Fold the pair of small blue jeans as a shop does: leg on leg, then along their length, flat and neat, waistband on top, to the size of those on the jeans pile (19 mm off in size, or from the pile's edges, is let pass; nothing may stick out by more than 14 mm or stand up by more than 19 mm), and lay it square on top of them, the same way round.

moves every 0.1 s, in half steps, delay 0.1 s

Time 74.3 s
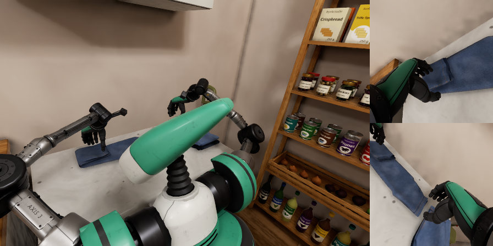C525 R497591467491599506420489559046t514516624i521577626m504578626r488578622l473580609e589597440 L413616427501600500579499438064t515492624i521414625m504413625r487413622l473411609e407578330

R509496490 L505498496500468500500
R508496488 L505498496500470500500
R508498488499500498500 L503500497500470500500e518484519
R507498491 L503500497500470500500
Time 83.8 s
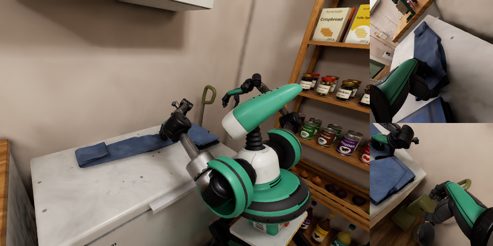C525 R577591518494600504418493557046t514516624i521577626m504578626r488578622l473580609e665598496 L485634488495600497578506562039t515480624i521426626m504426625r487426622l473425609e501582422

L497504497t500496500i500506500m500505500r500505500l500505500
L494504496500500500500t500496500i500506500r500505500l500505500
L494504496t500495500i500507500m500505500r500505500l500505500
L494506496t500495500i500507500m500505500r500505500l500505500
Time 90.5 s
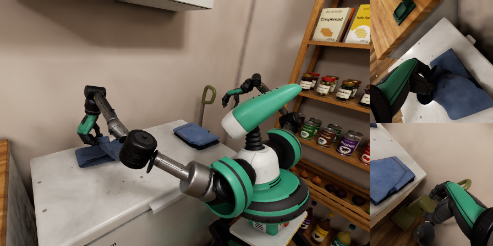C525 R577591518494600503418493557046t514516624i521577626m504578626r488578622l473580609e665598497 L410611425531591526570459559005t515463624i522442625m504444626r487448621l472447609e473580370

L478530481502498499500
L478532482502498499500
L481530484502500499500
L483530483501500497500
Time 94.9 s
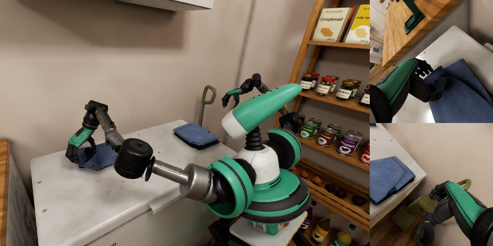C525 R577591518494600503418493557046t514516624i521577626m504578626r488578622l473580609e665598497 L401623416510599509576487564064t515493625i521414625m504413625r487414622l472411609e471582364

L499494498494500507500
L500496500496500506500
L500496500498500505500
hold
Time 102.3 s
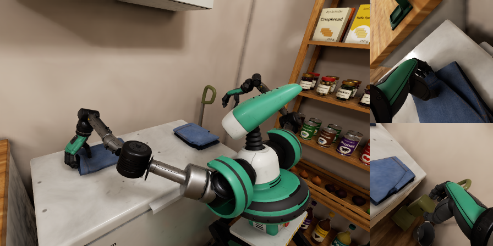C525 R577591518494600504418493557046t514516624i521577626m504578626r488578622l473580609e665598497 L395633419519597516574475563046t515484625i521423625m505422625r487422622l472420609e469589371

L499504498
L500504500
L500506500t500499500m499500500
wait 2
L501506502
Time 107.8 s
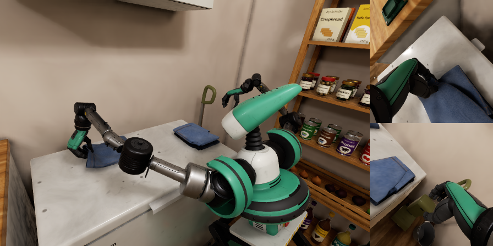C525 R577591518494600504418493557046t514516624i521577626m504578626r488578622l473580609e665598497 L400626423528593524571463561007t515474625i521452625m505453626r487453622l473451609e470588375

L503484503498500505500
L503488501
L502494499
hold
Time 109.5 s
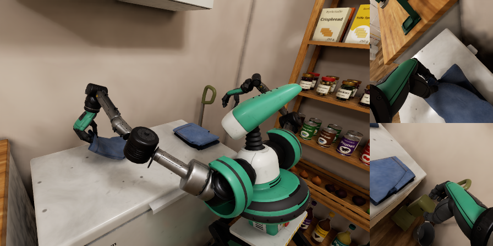C525 R577591518494600503418493557046t514516624i521577626m504578626r488578622l473580609e665598497 L406607428519597516574475563007t515474625i521452625m505452626r487453622l473451609e475578380

L523460517497502503500
L526462518497500503500
L528462517497500503500
L529462519497502503500
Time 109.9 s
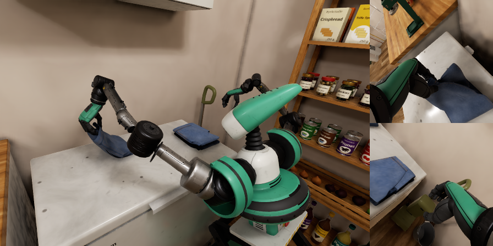C525 R577591518494600503418493557046t514516624i521577626m504578626r488578622l473580609e665598496 L410599431517598514574478563007t515474625i521452625m505452626r487453622l473451609e477575383

L531464520497502503500
L531466520498502505500
L531470520497502503500
L529474521497502503500
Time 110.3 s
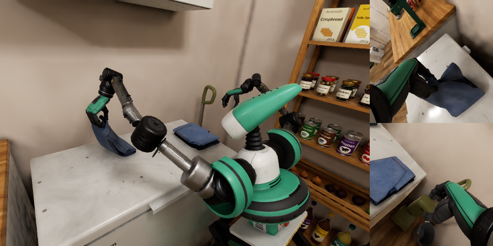C525 R577591518494600503418493557046t514516624i521577626m504578626r488578622l473580609e665598497 L416592436514598511576482562007t515474625i521452625m505452626r487453622l473451609e480572385

L529476521497502503500
L530478519497502503500
L530480519497504503500
L530482517
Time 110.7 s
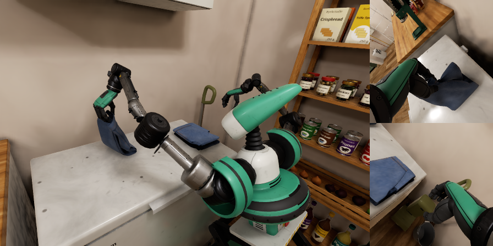C525 R577591518494600503418493557046t514516624i521577626m504578626r488578622l473580609e665598496 L422588440512599509577485562007t515474625i521452625m505452626r487453622l473451609e482569387

L527484515499504503500
L525486516499504503500
L523488515e513488506
L521490511498502501500e513488501
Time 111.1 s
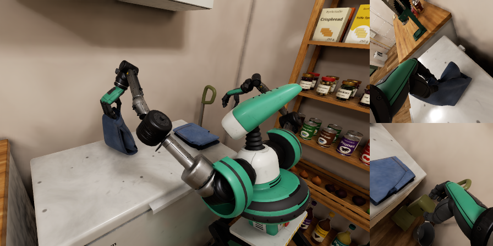C525 R577591518494600503418493557046t514516624i521577626m504578626r488578622l473580609e665598497 L428585444510599507579488560006t515473625i521452625m505452626r487453622l473451609e484568389

L513492506e509492501
L504496500500502500500
hold
L499498498
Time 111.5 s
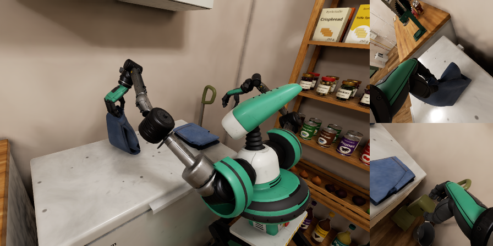C525 R577591518494600503418493557046t514516624i521577626m504578626r488578622l473580609e665598496 L430584445510599506580488559006t515473625i521452625m505452626r487453622l473451609e484567388

hold
hold
hold
hold
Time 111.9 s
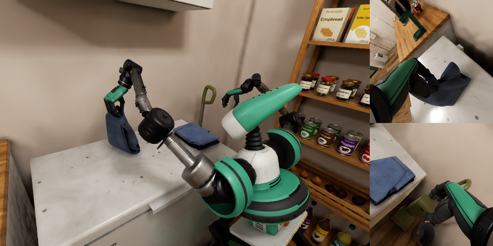C525 R577591518494600503418493557046t514516624i521577626m504578626r488578622l473580609e665598496 L430584445510599507580488559006t515473625i521452625m505452626r487453622l473451609e484566389

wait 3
L509490501500502500500
L514484503500504500500
L519480506502506499500
L522478507502506499500e514484497
L524478506500508500500
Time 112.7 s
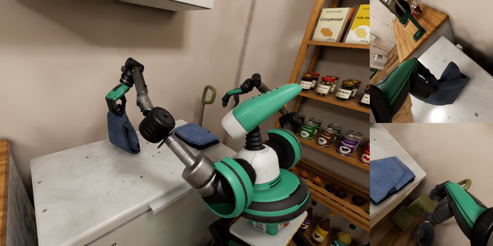C525 R577591518494600503418493557046t514516624i521577626m504578626r488578622l473580609e665598496 L432582446510599507582488556006t515473625i521452625m505452626r487453622l473451609e486565388

L524478506500508500500
L526480507500508500500
L526480507502510499500e511486494
L529480508502510499500e512486491
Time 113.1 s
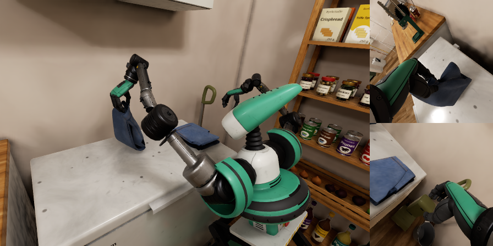C525 R577591518494600503418493557046t514516624i521577626m504578626r488578622l473580609e665598496 L437578448510599506585488552006t516473625i521452625m505453626r487453622l473451609e488562388

L531482508500512500500e510486492
L535484508500512500500e507488491
L535486508500514500500e507490491
L536486510500514500500e505492492
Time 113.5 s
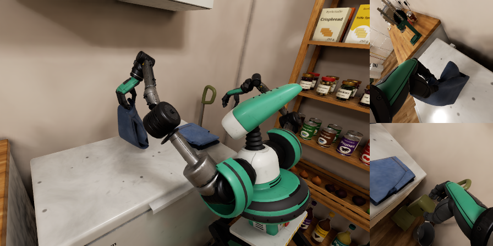C525 R577591518494600503418493557046t514516624i521577626m504578626r488578622l473580609e665598497 L444575449511599506589488544006t516473625i521452625m505453626r487453622l473451609e490559386

L538486509500516500500t501475492e505490492
L542486510501516497500
L542488510501516497500
L543486512500518500500
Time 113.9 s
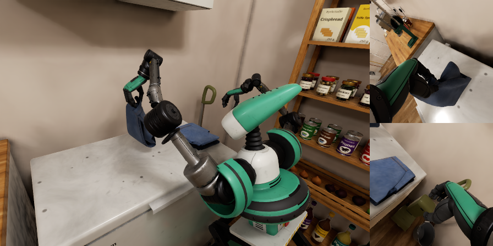C525 R577591518494600503418494557046t514516624i521577626m504578626r488578622l473580609e665598497 L452572452512599504593487534006t516473625i521451625m505453626r487453622l473451609e491558384

L545488511500520500500
L547488510500520500500
L548488510501520497500
L549490512499520498500
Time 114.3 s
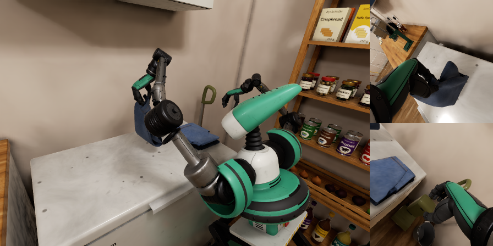C525 R577591518494600503418493557046t514516624i521577626m504578626r488578622l473580609e665598497 L461570454512599503597488521006t517473625i521451625m505453626r487453622l473451609e491556382

L549492512500520500500e509490495
L550494513500520500500e511488494
L550494513502520499500
L550494513501520497500
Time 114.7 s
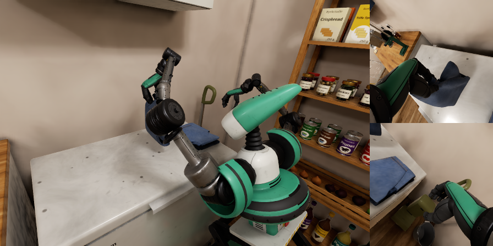C525 R577591518494600503418493557046t514516624i521577626m504578626r488578622l473580609e665598496 L471569457512599501599488507006t517473625i521451625m505453626r487453622l473451609e493554381

L548496514499518498500
L548498514500518500500
L548498514500518500500
L550498513502518499500
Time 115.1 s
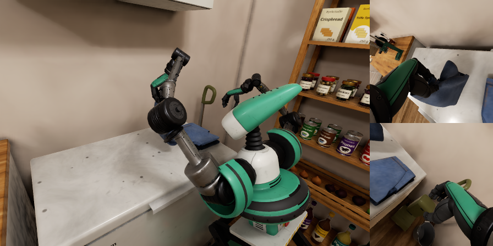C525 R577591518494600503418494557046t514516624i521577626m504578626r488578622l473580609e665598496 L481569460512599499599488493005t518473625i521451625m505453626r487453622l473451609e494554382

L551498515499518498500
L549498516499518498500e514492508
L549498516499518498500
L548498514502518499500
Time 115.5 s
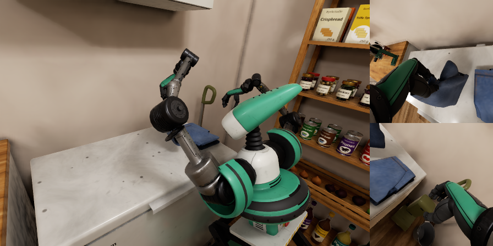C525 R577591518494600503418494557046t514516624i521577626m504578626r488578622l473580609e665598496 L491569464512599497597487481005t518473625i521451625m505453626r487453622l473451609e496553384

L548498514501518497500
L548498514499516498500
L547498517499516498500
L547498517500516500500
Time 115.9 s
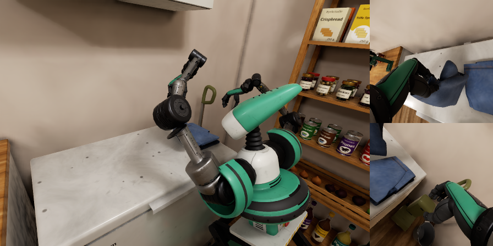C525 R577591518494600504418493557046t514516624i521577626m504578626r488578622l473580609e665598496 L501569467513599496594487469005t518472625i521451625m505453626r487453622l473451609e498552386

L546498515500518500500e516494509
L547496512499518498500
L545496513501516497500
L545498513501516497500
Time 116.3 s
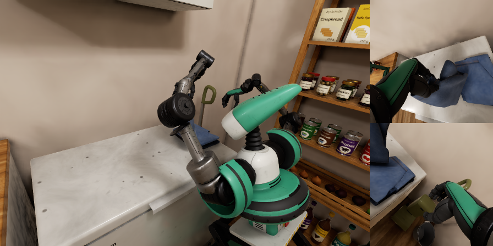C525 R577591518494600503418493557046t514516624i521577626m504578626r488578622l473580609e665598497 L511569470512599494589486458005t518472625i521451625m505453626r487453622l473451609e501551389

L543498512499516498500
L542498510500516500500
L540498511500516500500
L540498511499516498500
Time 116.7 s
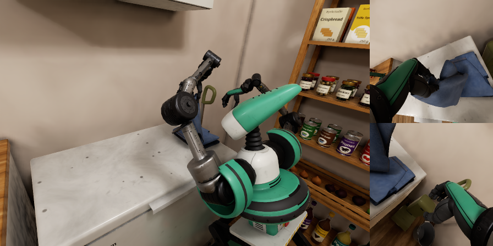C525 R577591518494600503418493557046t514516624i521577626m504578626r488578622l473580609e665598497 L520569473512599493584486448005t518472625i521451625m505453626r487453622l473451609e503551392

L538500509499516498500
L538500509499516498500e511496507
L537502508499516498500
L535500508499514498500
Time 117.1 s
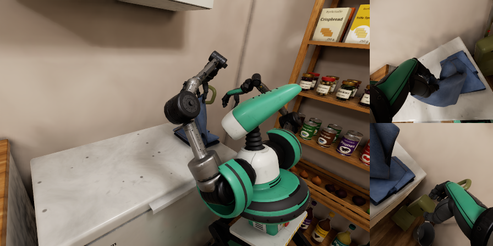C525 R577591518494600503418493557046t514516624i521577626m504578626r488578622l473580609e665598496 L528569475512599491577485438005t519472625i521451625m505454626r487453622l473451609e506550394

L533502507500514500500
L531502508500514500500
L530502506499514498500
L528500507499512498500
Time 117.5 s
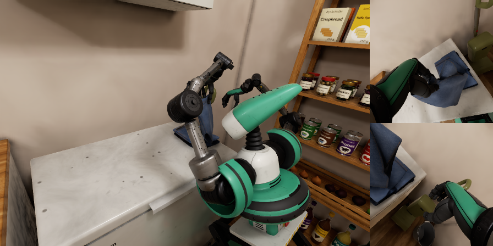C525 R577591518494600503418493557046t514516624i521577626m504578626r488578622l473580609e665598496 L534570477511599489571485431004t519472625i521451625m505454626r487453622l473451609e507551397

L527500505499510498500
L525500504500510500500
L520500503500510500500
L513500501
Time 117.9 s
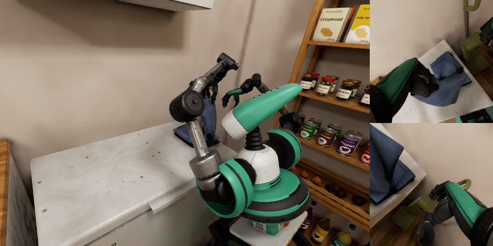C525 R577591518494600503418493557046t514516624i521577626m504578626r488578622l473580609e665598496 L540571478510599488565484426004t519472625i521451625m505454626r487453622l473451609e509551399

hold
hold
L500498500
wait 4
L500498500500504500500
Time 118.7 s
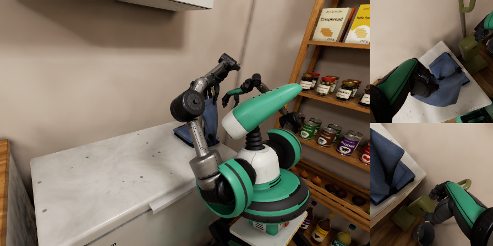C525 R577591518494600503418493557046t514516624i521577626m504578626r488578622l473580609e665598496 L541571478510599488564484425004t519472625i521451625m505454626r487453622l473451609e509551399

L501498502500510500500
L499496503499512498500
L499496503501514497500
L499498503502516499500e494502496
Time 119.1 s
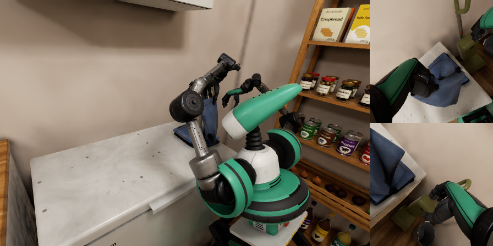C525 R577591518494600503418493557046t514516624i521577626m504578626r488578622l473580609e665598496 L541571479510599487558484420004t519472625i521451625m505454626r487453622l473451609e508552399

L499498503500518500500
L497498503500518500500
L498498505500518500500
L500498504500520500500
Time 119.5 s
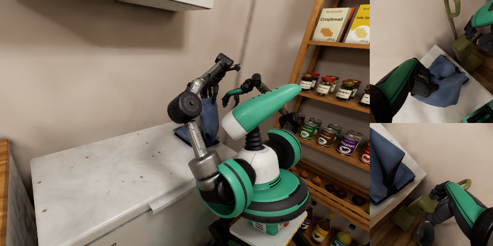C525 R577591518494600503418493557046t514516624i521577626m504578626r488578622l473580609e665598497 L540571480508599486547484413004t519472625i521451625m505454626r487453622l473451609e506553399

L501498504499520498500
L499498503499520498500
L499498503500520500500
L500498504500522500500
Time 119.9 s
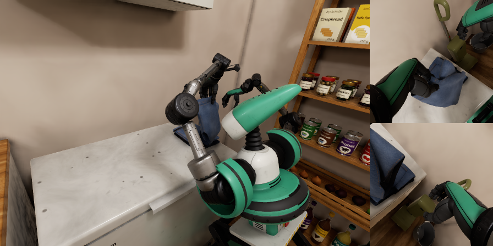C525 R577591518494600503418493557046t514516624i521577626m504578626r488578622l473580609e665598497 L540571481506599485534484407004t519472625i521451625m505454626r487453622l473451609e504555400

L501500504500522500500
L499502503500520500500
L499502503500518500500e491504499
L499502503499518498500
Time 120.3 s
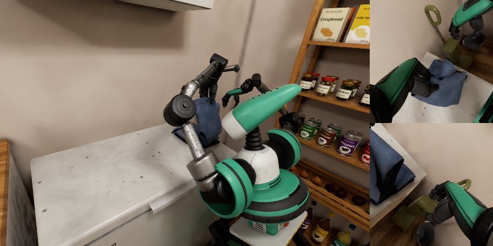C525 R577591518494600503418493557046t514516624i521577626m504578626r488578622l473580609e665598497 L540572482503599484520484403004t519471625i521451625m505454626r487453622l473451609e502557401

L501500502500518500500
L501504502500516500500
L501502502500514500500
L500502500499512498500
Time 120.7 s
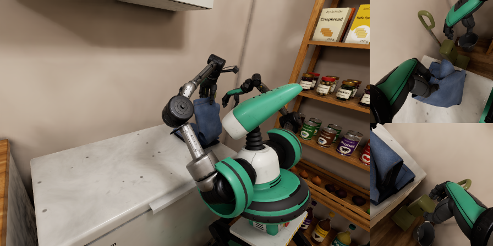C525 R577591518494600503418493557046t514516624i521577626m504578626r488578622l473580609e665598496 L540573482502599484509484402004t520471625i521451625m505454625r487453622l473451609e501558401

L502500499500512500500
L502500499
hold
hold
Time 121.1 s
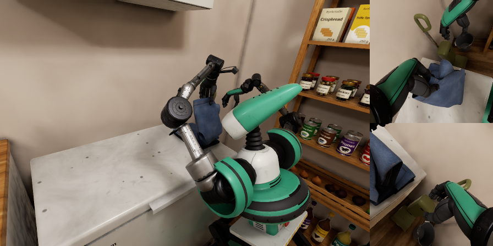C525 R577591518494600503418493557046t514516624i521577626m504578626r488578622l473580609e665598496 L540573482501599484504484401004t520471625i521451625m505454625r487453622l473451609e500559402

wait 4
L500498500500504500500
L500498500500508500500
L500498500499512498500
L500498500499512498500
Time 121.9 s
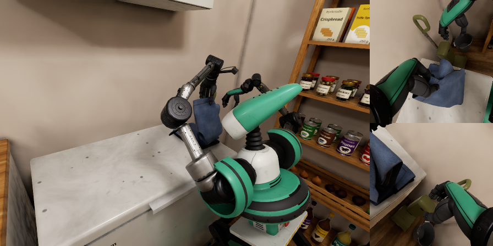C525 R577591518494600503418493557046t514516624i521577626m504578626r488578622l473580609e665598496 L540573483500599484499484401004t520471625i521451625m505454625r487453622l473451609e499560402

L498500501500512500500
L499500503500512500500
L497502503500510500500
L497502503500510500500
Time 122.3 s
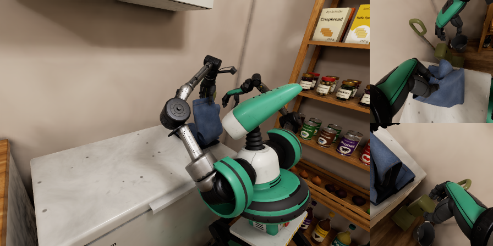C525 R577591518494600503418493557046t514516624i521577626m504578626r488578622l473580609e665598496 L539574483499599484491484402004t520471625i521451625m505454625r487453622l473451609e499561403

L495502504500508500500
L495502504500506500500
L496504506
L496506506
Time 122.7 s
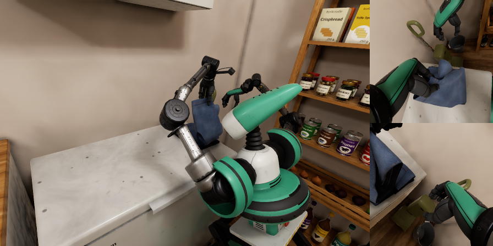C525 R577591518494600503418493557046t514516624i521577626m504578626r488578622l473580609e665598496 L538575484498599484487484402003t520471625i521451625m505454625r487453622l473451609e498562404

L493508509498498501500
L491510510498496501500e503500501
L490512512498496501500e503500501
L490514512498494501500
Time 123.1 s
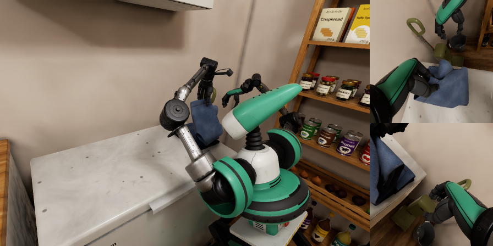C525 R577591518494600503418493557046t514516624i521577626m504578626r488578622l473580609e665598496 L536577487499599483489483402004t520471625i521451625m505454625r487453622l473451609e498563405

L490514512498492501500
L488512513498490501500
L487512516498488501500
L485512516498486501500
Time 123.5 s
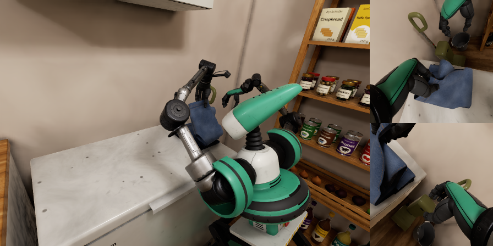C525 R577591518494600503418493557046t514516624i521577626m504578626r488578622l473580609e665598496 L534580490500598482496482402004t520471625i521451625m505454625r487453622l473451609e499564406

L485514516497486499500
L485514516496484500500
L485514516496484501500
L487514516498486501500
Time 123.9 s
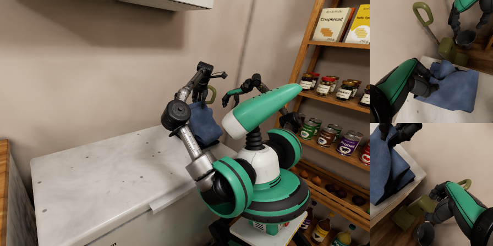C525 R577591518494600503418493557046t514516624i521577626m504578626r488578622l473580609e665598496 L530584493502598479507479402004t519471625i521451625m505454625r487453622l473451609e500564408

L485516516498486501500
L485516516498486501500
L487516516497486499500
L486516514497486499500
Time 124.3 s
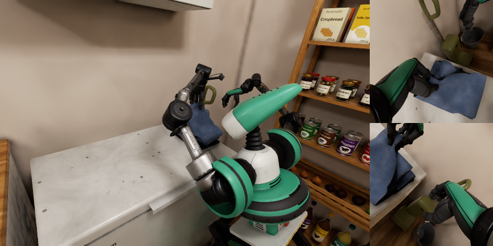C525 R577591518494600503418493557046t514516624i521577626m504578626r488578622l473580609e665598496 L527587497504597478517478404004t519471625i521451625m505454625r487453622l473451609e501566410

L486518514498488501500
L486516514498488501500
L488516513497488499500e509500507
L490516512497488499500
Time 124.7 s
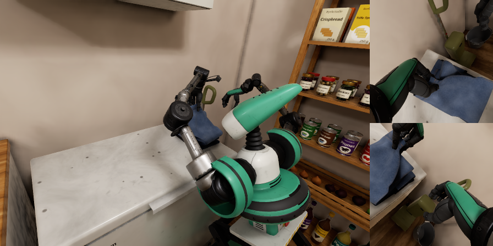C525 R577591518494600504418493557046t514516624i521577626m504578626r488578622l473580609e665598496 L524591499507597477526476406004t518471625i521451625m505454625r487453622l473451609e502567412

L490514512498490501500
L490512512498492501500
L491512510497492499500
L492512507499492498500
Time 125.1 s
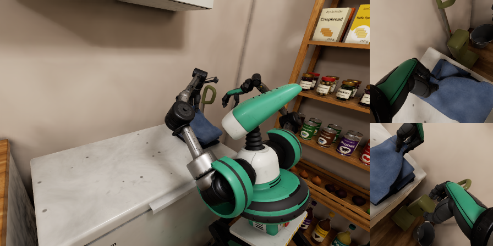C525 R577591518494600504418493557046t514516624i521577626m504578626r488578622l473580609e665598497 L522594502509597476532474409004t518471625i521451625m505454625r487453622l473451609e503568414

hold
L498500501500498500500
hold
hold
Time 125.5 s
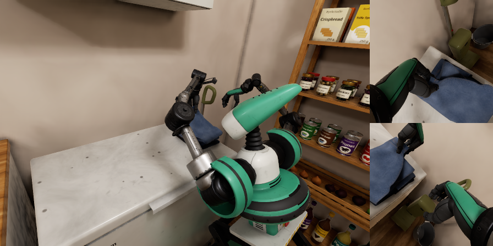C525 R577591518494600504418493557046t514516624i521577626m504578626r488578622l473580609e665598497 L522595503510597476534474409004t518471625i521451625m505454625r487453622l473451609e503568414

hold
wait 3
L497504503500496500500
L492512507498492501500
L490518512497490499500
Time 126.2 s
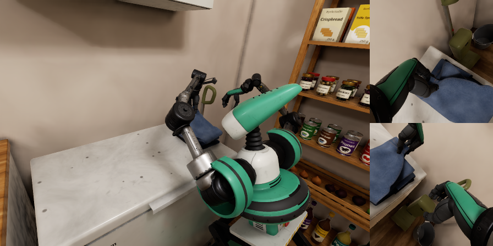C525 R577591518494600504418493557046t514516624i521577626m504578626r488578622l473580609e665598497 L521597503510597476536474411004t518471625i521451625m505454625r487453622l473451609e503569415

L488520513497490499500
L488522513497488499500
L486524514497486499500
L487528516496486500500
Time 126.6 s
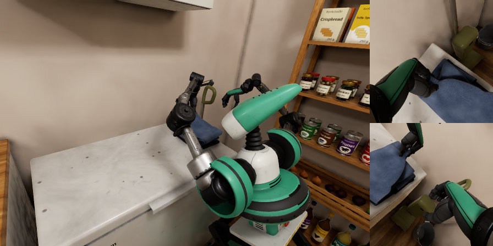C525 R577591518494600504418493557046t514516624i521577626m504578626r488578622l473580609e665598497 L518601506513596475543472414004t518471625i521451625m505454625r487453622l473451609e505571418

L487530516496486500500
L487530516497488499500
L486530514497488499500
L486532514497488499500
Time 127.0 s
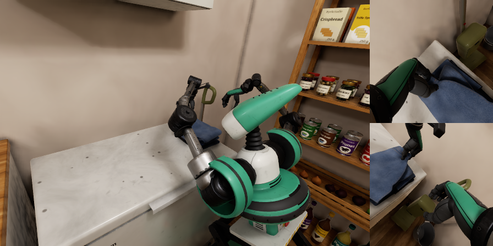C525 R577591518494600504418493557046t514516624i521577626m504578626r488578622l473580609e665598497 L515608509516595474551469420004t517471625i521451625m505454625r487453622l473451609e506575421

L488532513497488499500
L488530513497488497500
L489530511497488497500
L491528510497490499500e502524510
